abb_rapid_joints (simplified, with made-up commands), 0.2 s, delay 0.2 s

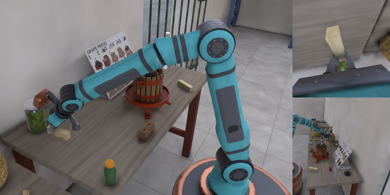R joints -48 14 107 -25 32 43, 623 559 69, 48 21 -85, -40 92 0, 23. Camera -298 899 837, 61 -58 -55, -67 -74 4
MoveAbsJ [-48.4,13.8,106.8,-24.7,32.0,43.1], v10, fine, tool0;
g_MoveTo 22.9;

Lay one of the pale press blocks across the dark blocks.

MoveAbsJ [-46.3,5.6,109.8,-30.8,43.3,59.8], v300, fine, tool0;
g_MoveTo 0.0;
